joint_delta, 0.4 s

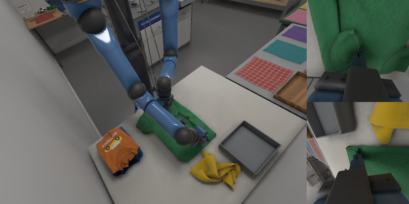R joints -2 28 60 38 -83 0, 616 -58 29, 7 61 -79, 1 -79 -61, 3. L joints -48 7 100 4 -103 49, 344 -96 29, 0 -9 -100, 0 -100 9, 4. Torso joints 691. Base. Camera 790 -385 796, -56 28 -78, 61 78 -16

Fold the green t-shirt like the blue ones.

R500500499500500500508 L500500500500500500508 B500500500
